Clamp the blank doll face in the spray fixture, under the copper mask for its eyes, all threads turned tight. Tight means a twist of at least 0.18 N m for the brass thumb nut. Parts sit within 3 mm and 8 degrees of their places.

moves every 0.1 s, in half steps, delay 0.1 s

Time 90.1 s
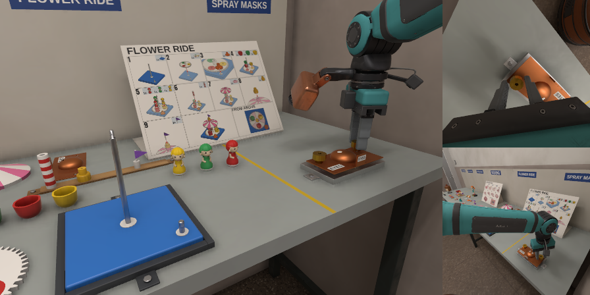C521 R573559395500600501500501400034

R498496498498346500500
R499496497498346499500
R498496499498344499500
R498498499500346500500
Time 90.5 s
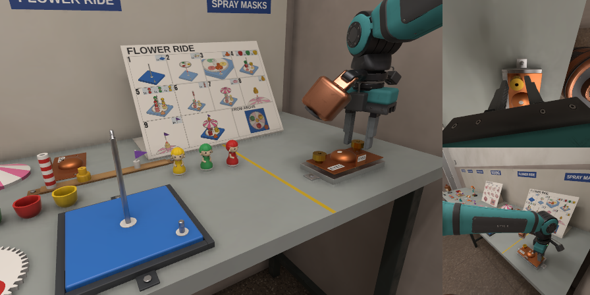C521 R573559395500600500572500431034

R499498498500378500500
R501498497500422500466
R499496498499462498500
hold
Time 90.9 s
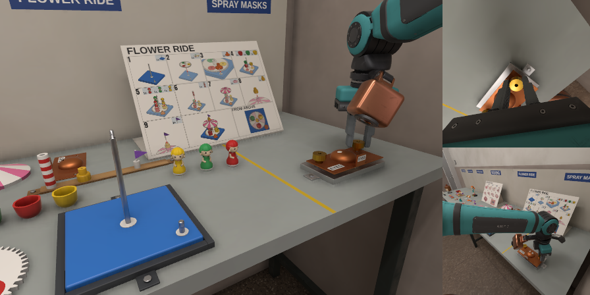C521 R573559395499600500599501486026

hold
hold
hold
R498496498502546500500
R498496498502592500500
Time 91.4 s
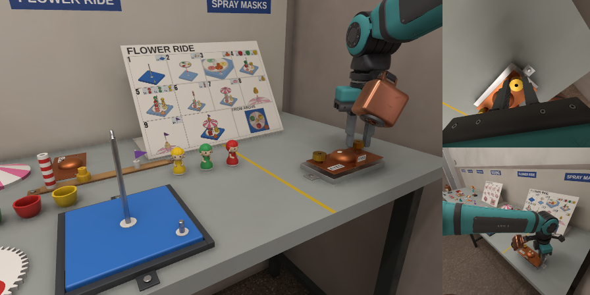C521 R573559395500600499599500489025

R498496498502632500500
R498496499500650500500
R497496499501654502500
R497496500501658502500
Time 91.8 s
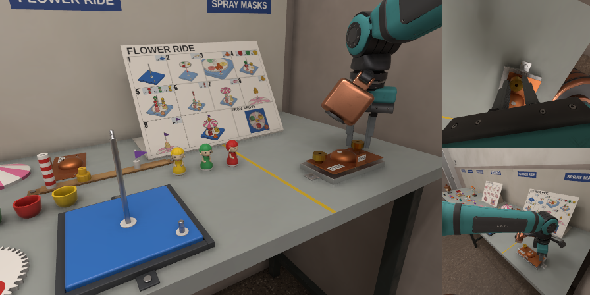C521 R573559395500600500581500441025

R497496497501658501500
R497496498502658501500
R496498499502658501500
R496498500502658500500
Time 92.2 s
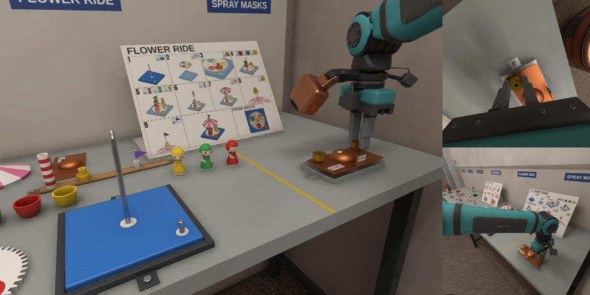C521 R573559395500600499512499401025

R498498500502658500500
R498498501502658499500
R498498501502658499500
R498498501502658499500
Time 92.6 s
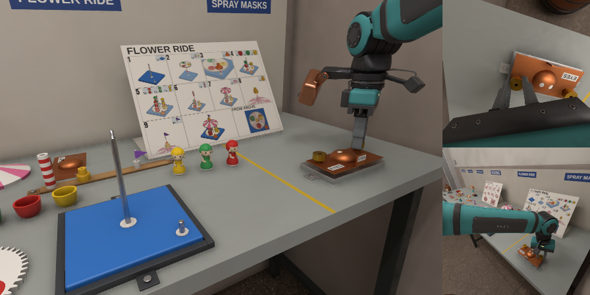C521 R573560394500600500436499423024

R497498500501658498500
R497498501501658498500
R498498501501660498500
R498498502500660500500
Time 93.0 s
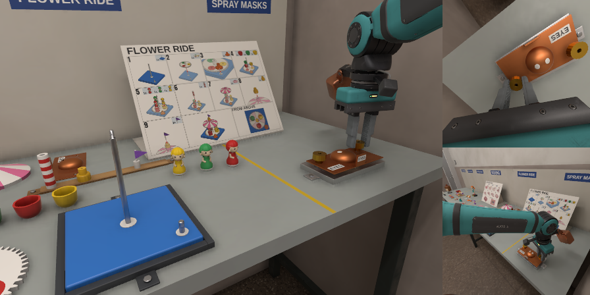C521 R573560394500600500400500494024

R498498500500658500500
R498498501500658500500
R498498501500658500500
R499498501500658500500
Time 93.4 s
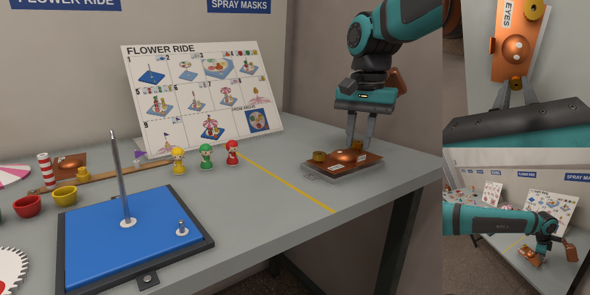C521 R573560394500600500427500569024

R499498502500658500500
R500498500500658500500
R500498500500658500500
R500496500500658500500
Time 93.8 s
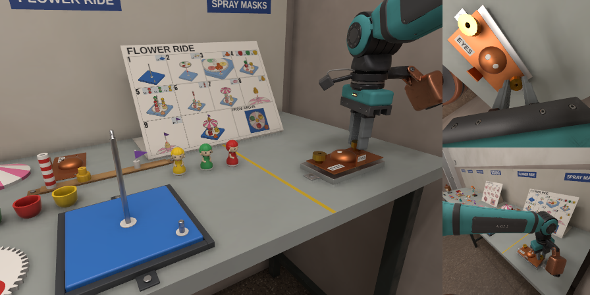C521 R573560395500600500500500600024

R498496500500658500500
R498496501500658500500
R500496500500640500500
R500496500500600500500
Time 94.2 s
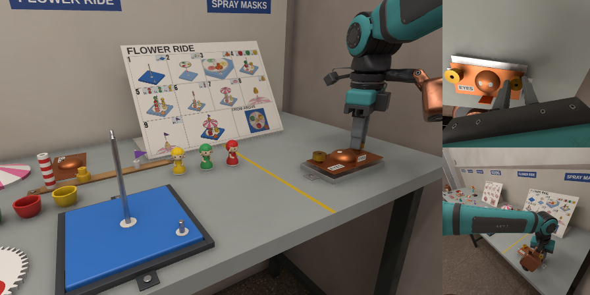C521 R573560395500600500573500569024

R500496500500558500510
hold
hold
hold
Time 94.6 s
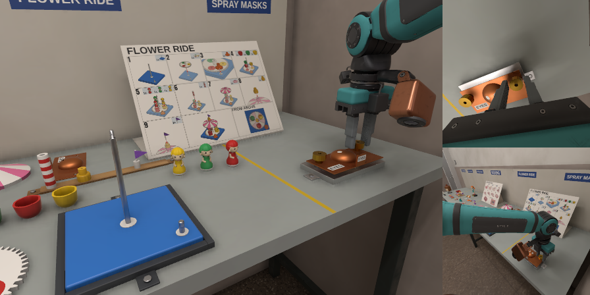C521 R573560395500600500594500533033

R499498497500480500500
R499498497500436500500
R499498497500394500500
R499496497500364500500
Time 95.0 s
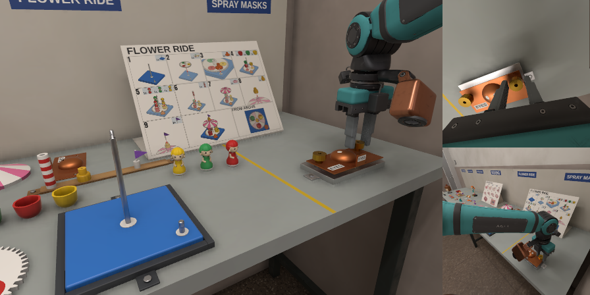C521 R573560395500600500592500538034

R499496497500350500500
R499496499500346500500
R499498498500344500500
R499498498502344499500
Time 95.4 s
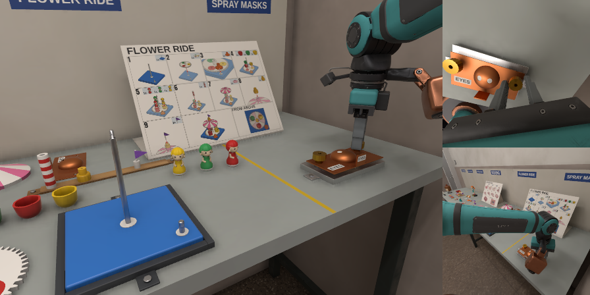C521 R573560395500600500543500590034

R499498496502344500500
R500496496502344500500
R498496498502344500500
R499496497500344500500
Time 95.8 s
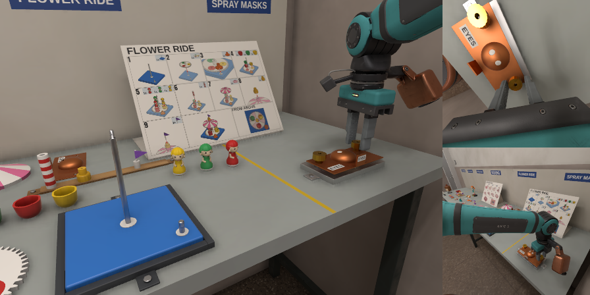C521 R573560395500600500463500593034

R499496497500344500500
R500496497501344499500
R499498498503344501500
R499498498503344501500
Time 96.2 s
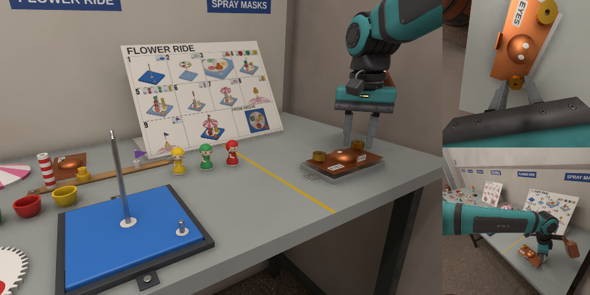C521 R573560395500600499407500537034

R500498498500344500500
R500496498500344500500
R499496498500344500500
R499496497500344500500
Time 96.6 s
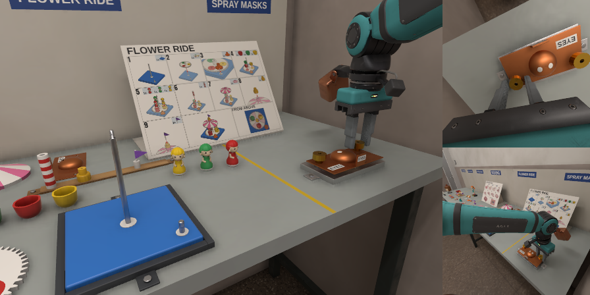C521 R573560395500600500410500457034

R500498497500344500500
R500498497500344500500
R499498498500344500500
R499496498500344500500
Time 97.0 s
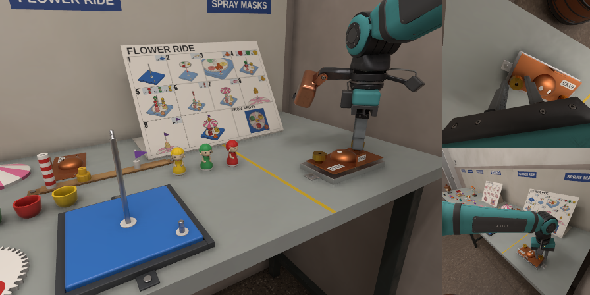C521 R573560395500600500469500405034

R500496498500344500500
R500498498498344500500
R499498497498344499500
R498498499498344499500
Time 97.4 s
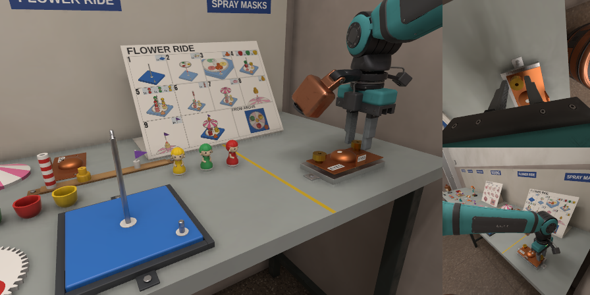C521 R573559395500600501539501408034

R498496499500348500500
R499496498500380500500
R499496498500422500466
hold
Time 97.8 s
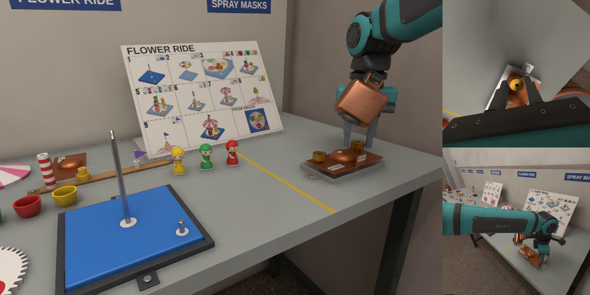C521 R573560395500600500596500473034

hold
hold
hold
R498498498500500500500
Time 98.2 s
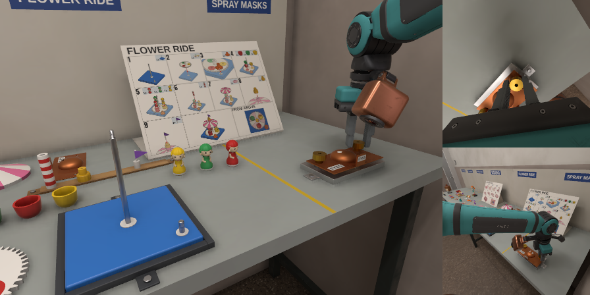C521 R573560395500600500599500489026

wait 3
R498498498500546500500
R498498498500592500500
R498498498500632500500
R498498499500650500500
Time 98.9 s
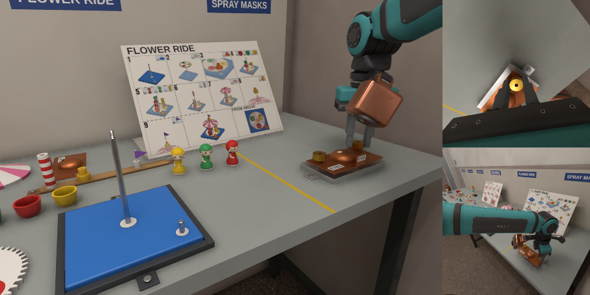C521 R573560395500600500597500474026

R497498499500656500500
R496498498500658500500
R497498497500658500500
R497498498502658501500
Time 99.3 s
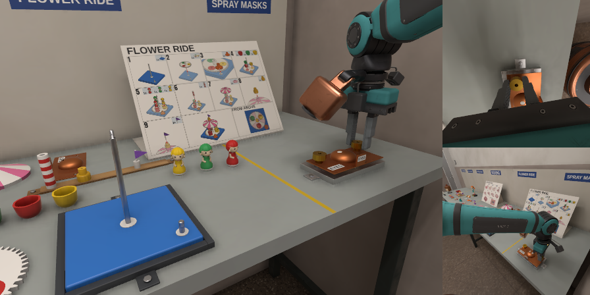C521 R573560395500600500559500419026

R496498499502658501500
R496498500502658500500
R496498500502658500500
R496498501502658499500
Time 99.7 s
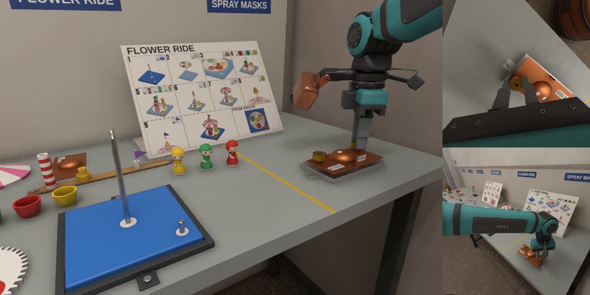C521 R574560394500600500482500402026

R496498502502658499500
R497498503503658500500
R496498502503658500500
R497498501502658501500
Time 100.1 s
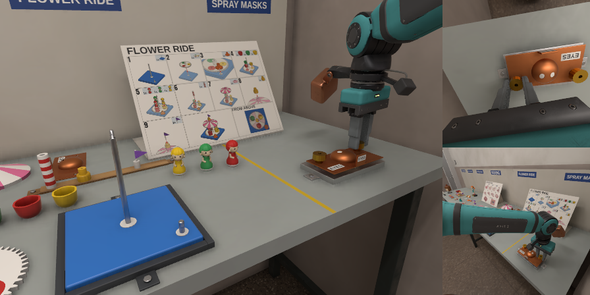C521 R573560394500600499411500454026

R499498498500658500500
R498498498500658500500
R498498498500658500500
R497498499500660500500
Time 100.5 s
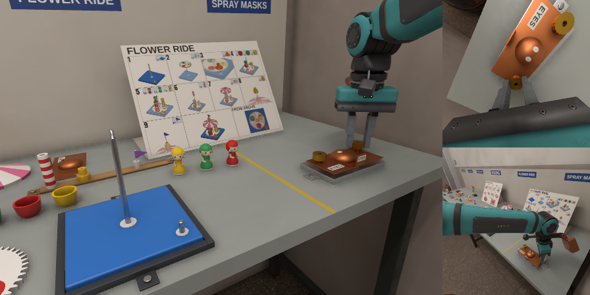C521 R573560395500600500403500524024

R497498499500660500500
R497498500500658500500
R497498500500658500500
R498498499500658500500
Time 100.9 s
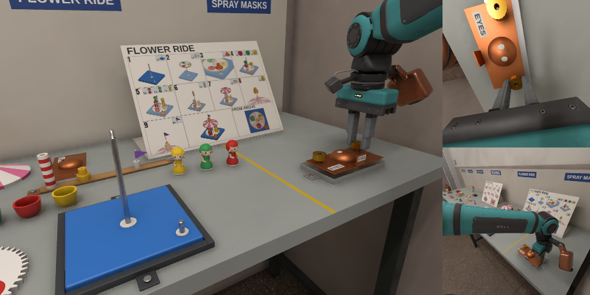C521 R573560395500600500452500588024

R498498500500658500500
R496498500500658500500
R496498501500658500500
R496498502500658500500
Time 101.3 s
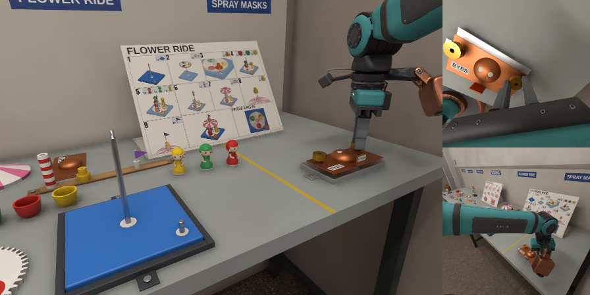C521 R573560394500600500540500592024

R497498502500638500500
R497498503500598500500
R496498502502556501510
R497498501502526501500
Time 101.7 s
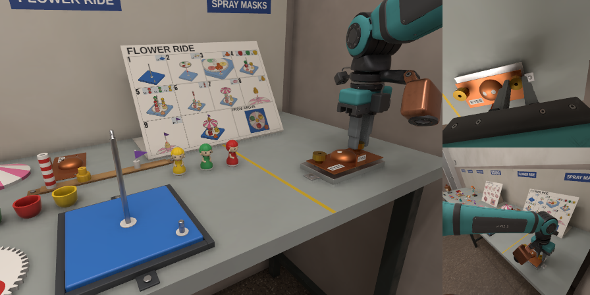C521 R573560394500600499591500541024

hold
R501496498
R501494496500480500500
R501496498500438500500
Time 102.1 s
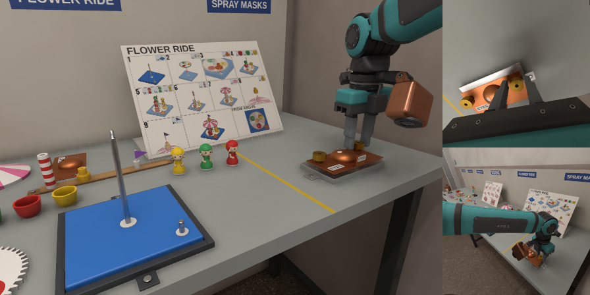C521 R573560395500600500595500531034

R499496497500394500500
R499498497500366500500
R499496497500352500500
R499498499500348500500
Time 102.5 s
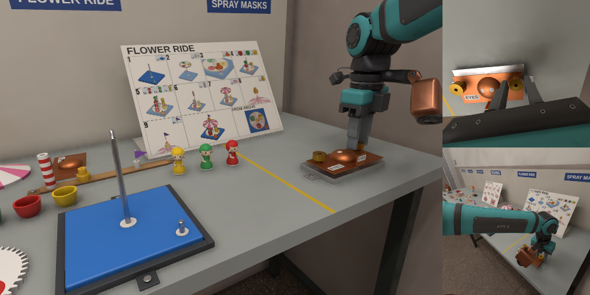C521 R573560395500600500581500559034

R499498498502346499500
R499498498502346499500
R499496496502346500500
R500496496502346500500
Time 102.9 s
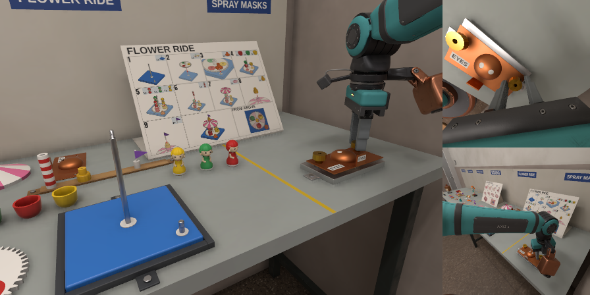C521 R573560395500600500505500600034

R498496498500346500500
R499496497500346500500
R498498499500346500500
R500498497501346501500
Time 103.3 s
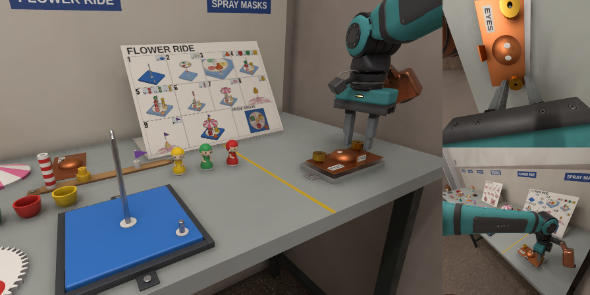C521 R573560395500600500431500573034

R501498497501346502500
R501496497503346501500
R500496498502346500500
R498496498502346500500
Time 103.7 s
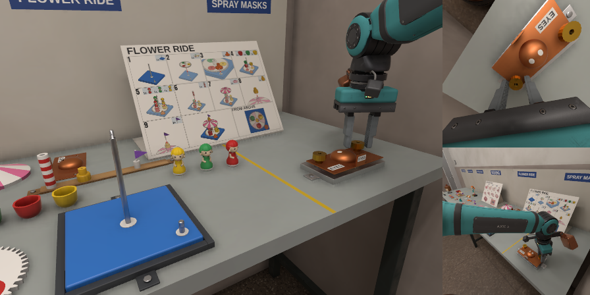C521 R573560395500600500400500500034

R498496498500346500500
R499498497500346500500
R499498497500346500500
R500498497500346500500
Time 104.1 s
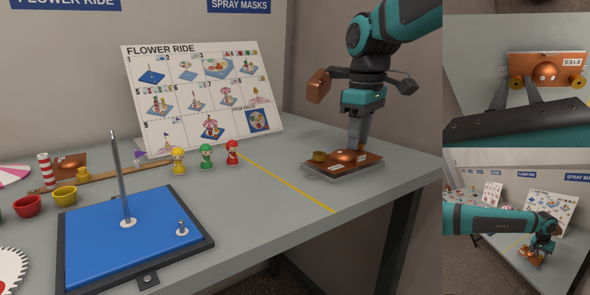C521 R573560395500600500431500428034

R499496498500366500500
R499496498500406500500
R500498498500450500466
R500498498
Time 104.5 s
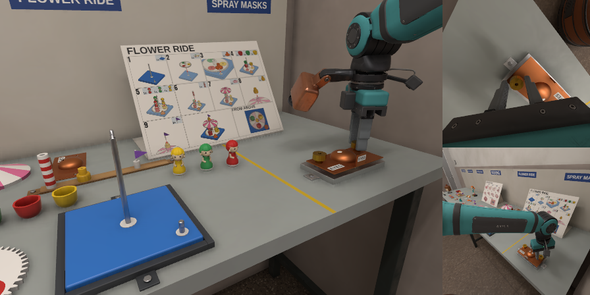C521 R573560395500600500496500400034

hold
R500498500500498500500
hold
hold
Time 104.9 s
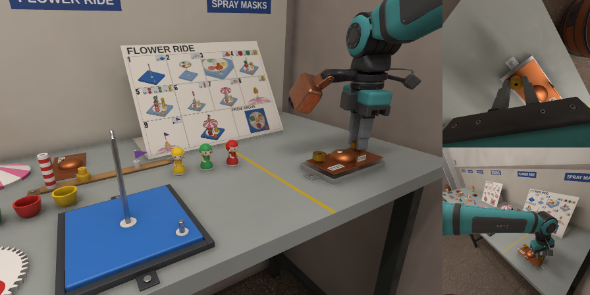C521 R573560395500600500505500400026

hold
R500498500500548500500
R500498500500594500500
R500498500500636500500
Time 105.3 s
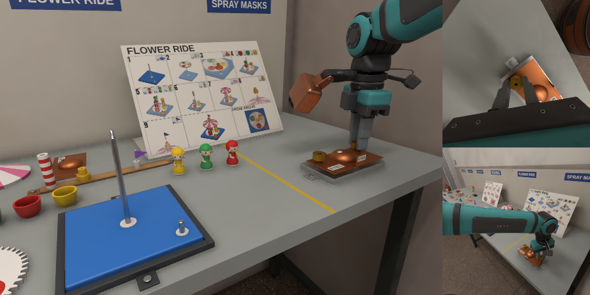C521 R573560395500600500497500400026

R500498500500652500500
R500498500500658500500
R500498500500660500500
R500498500500660500500
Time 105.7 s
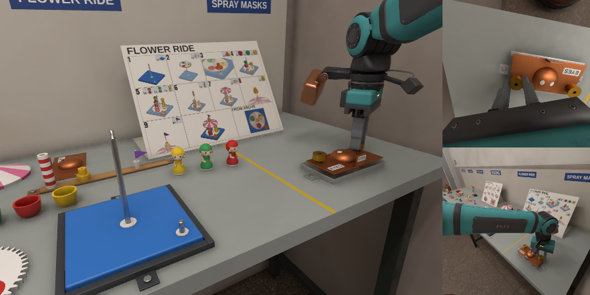C521 R573560395500600500429500430026

R500498500500662500500
R500498500500662500500
R498498499500662500500
R498498500502662500500
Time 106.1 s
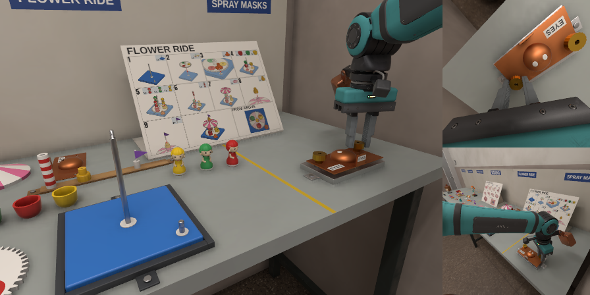C521 R573560395500600500400500506026

R498498500502660500500
R497498499502660499500
R497498499500658500500
R499498499500650500500
